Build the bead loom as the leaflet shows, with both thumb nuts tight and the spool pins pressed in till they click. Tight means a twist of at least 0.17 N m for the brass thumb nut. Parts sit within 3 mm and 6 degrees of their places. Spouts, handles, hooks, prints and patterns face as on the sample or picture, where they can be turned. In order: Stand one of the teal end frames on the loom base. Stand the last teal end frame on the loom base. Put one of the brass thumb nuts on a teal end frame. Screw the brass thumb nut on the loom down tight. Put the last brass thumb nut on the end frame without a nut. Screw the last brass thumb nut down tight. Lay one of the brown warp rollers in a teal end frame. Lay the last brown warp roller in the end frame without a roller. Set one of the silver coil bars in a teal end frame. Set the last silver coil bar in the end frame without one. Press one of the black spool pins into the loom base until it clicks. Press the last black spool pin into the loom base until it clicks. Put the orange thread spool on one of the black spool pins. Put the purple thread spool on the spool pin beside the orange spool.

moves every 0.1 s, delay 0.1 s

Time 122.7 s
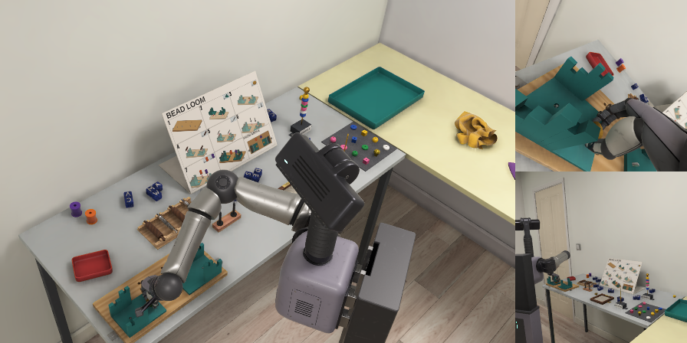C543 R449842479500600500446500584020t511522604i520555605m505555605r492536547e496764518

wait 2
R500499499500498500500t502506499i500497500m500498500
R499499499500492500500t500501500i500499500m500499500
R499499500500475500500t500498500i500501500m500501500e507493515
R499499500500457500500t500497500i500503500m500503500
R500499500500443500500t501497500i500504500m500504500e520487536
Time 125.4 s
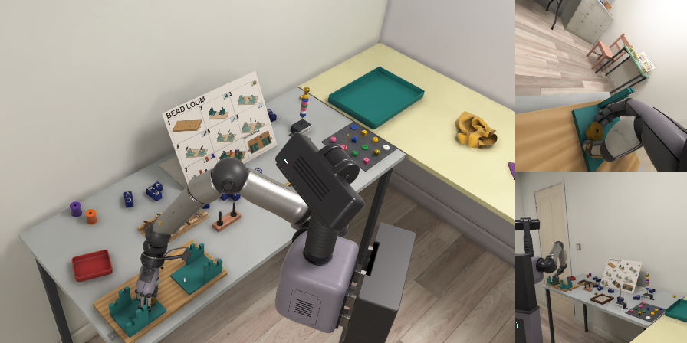C543 R449842479500600500469500405031t512518605i520561605m505561605r492534555e500742504

R500499499500504500500t500500499i500495500m500495500
R500499499500506500500i500495500m500495500
R500499499500511500500i500495500m500495500
R500499499500523500500t501506499i500498499m500499499
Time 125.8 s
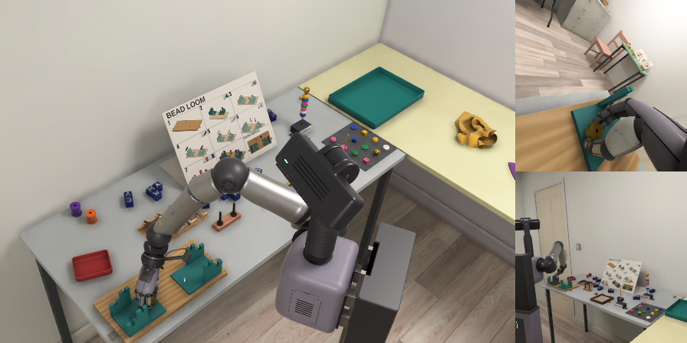C543 R449842479500600500466500406024t512520605i520556606m505556605r492534555e501741504

R500499500500536501500t501516497i499495498m500496498r500500498e511491524
R500500500500541501500t502524494i498492497m500492496
R502501498500540499500t503524492i498491497m500491496r500500497e518521574
R503501498500538498500t504524492i498489497e521546588
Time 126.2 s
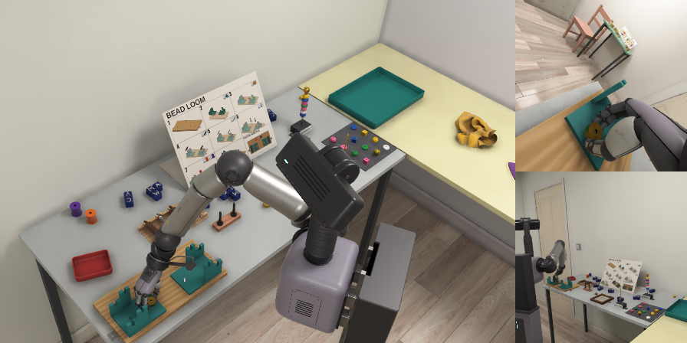C543 R448842479499600500437499422020t511521604i520554605m505553604r492534554e503739511

R502500499500541498500r500500498
R501498500500546500500t510522493m500491497r500500498
R500498500500550501500t512521493r500500498
R500498500500551502500t513521493i498489496r500500498
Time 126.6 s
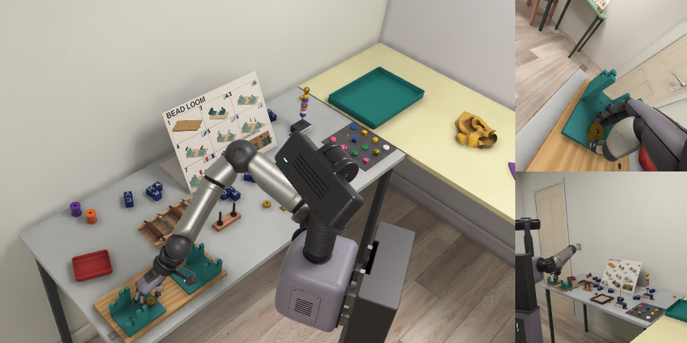C543 R449842479501600500413501451017t506524603i520554605m505554604r492534552e508753535

R500499499500551501500
R500499498500551501500t513521493i498488496m499489496r500501498
R500499497500551501500
R500498497500547501500
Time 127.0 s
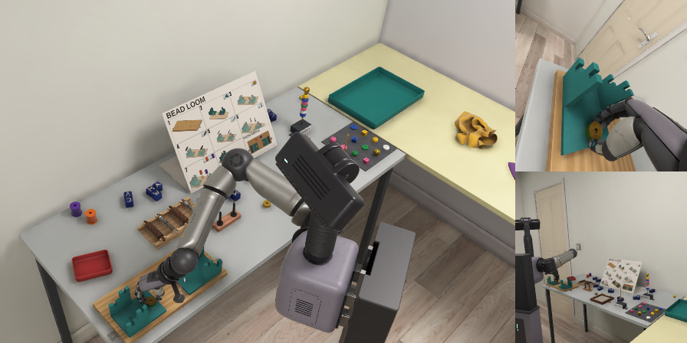C543 R448842480501600500400501505017t507524603i520554605m506553605r492534549e505760534

R500498496501533501500t515521493r500501499
R500498494500518501500t516521493i497487496m499495498
hold
hold
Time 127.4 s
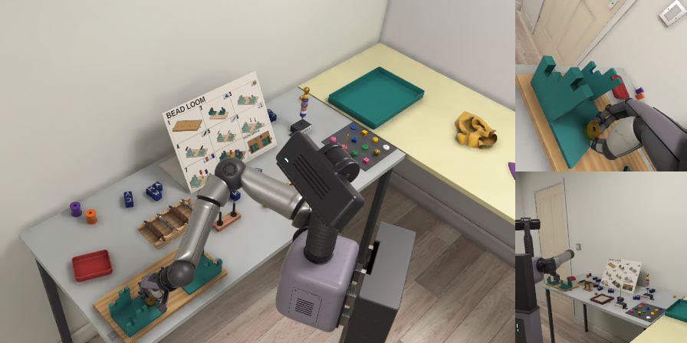C543 R449842481500600500414500550012t507526603i520554605m505548603r492535548e501762527

Rt517519493i498486495r500501499
Rt514518493m500497499
Rt508508498i499493498m500499499
Rt500499500i499500500m500501500r500499501
Rt500498500i500502500m500502500r500499501
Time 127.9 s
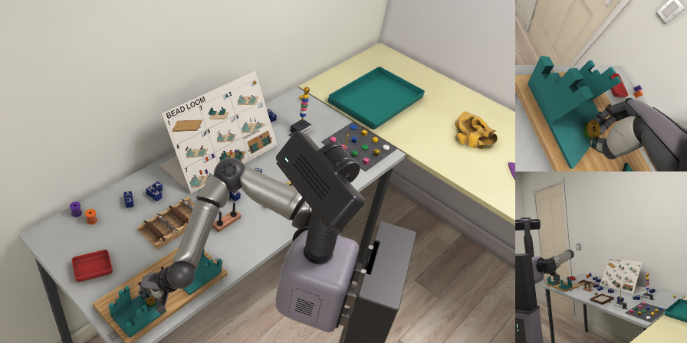C543 R449842481500600500415500553012t507527603i520554605m504549604r492536547e500762526

Rt502497500i500503500m500503500
Rt503497500i500504500m500503500
Rt505492501i500507500m500508500r500499502
Rt507492501i500505500m501510501r500499505
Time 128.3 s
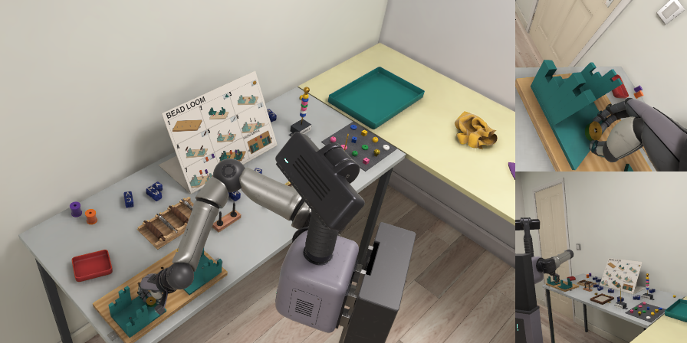C543 R449842480500600500415500553019t504523603i520557606m504553604r492535548e500762526

Rt506494501m501510501
Rt504498501m501504501r500499505
Rm501500500
Rr500500503
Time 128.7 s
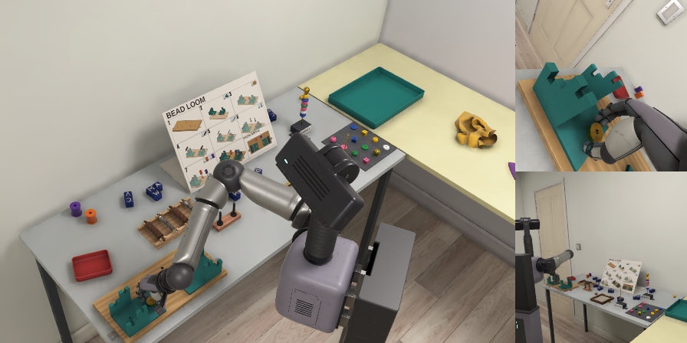C543 R448842479500600500415500553035t512515604i520563606m505564605r492534553e500762526

hold
hold
R500500500500497500500
R500500500500491500500
R500500500500474500500
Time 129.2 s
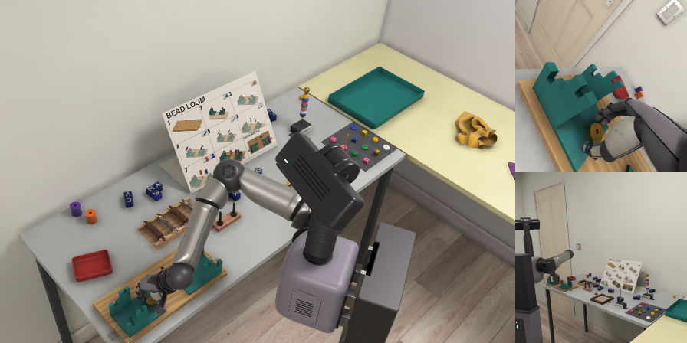C543 R448842479500600500415500553034t512516605i520563606m506563605r492534556e500762526

R500499499500457500500e518492526
R501499500500443500500
R502499500500437500500
R502499500500436500500
